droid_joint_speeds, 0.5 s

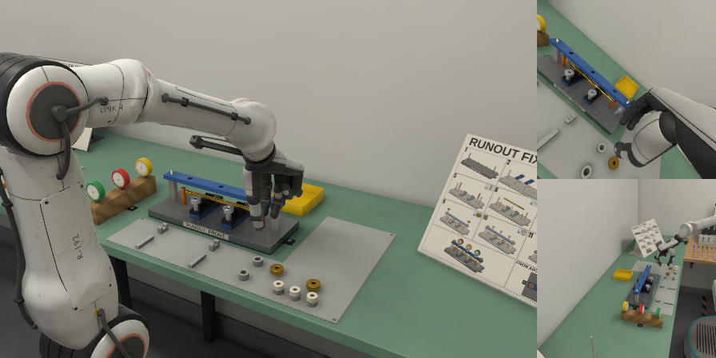R joints 5 -11 125 8 35 -34, 551 7 104, 1 1 -100, 99 14 1, 38, tips 21 37 177, 33 96 178, 9 96 178, -14 57 94, -30 56 84. Torso joints 373. Base. Camera -307 -487 651, 79 45 -42, 49 -87 0

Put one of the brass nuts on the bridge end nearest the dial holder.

[0.28, 0.06, 0.25, 0.65, -0.19, -0.81, 0.72, 0.000, 0.000, 0.000, 0.000, 0.000, 0.000, 0.000, 0.000, 0.000, 0.000, 0.000, 0.000, 0.000, 0.000, 0.000, 0.000, 0.000, 0.000, 0.000]
